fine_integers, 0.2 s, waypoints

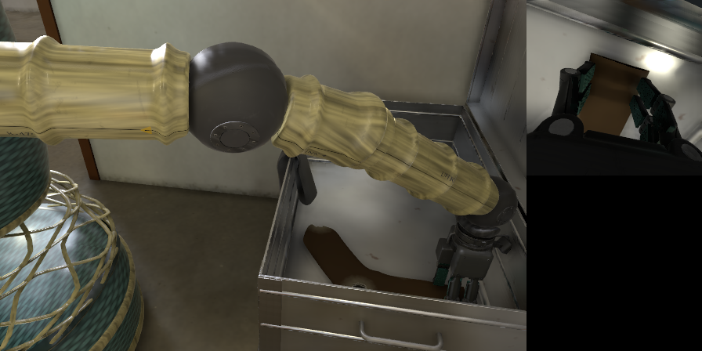R 935 123 213, -1 0 -100, 1 -100 0, 65. Camera 677 -470 858, -16 81 -56, 98 19 -1
93462,12267,21332,31397,146,-93,6454

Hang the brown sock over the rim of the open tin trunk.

93367,12247,20904,31384,139,-102,6174
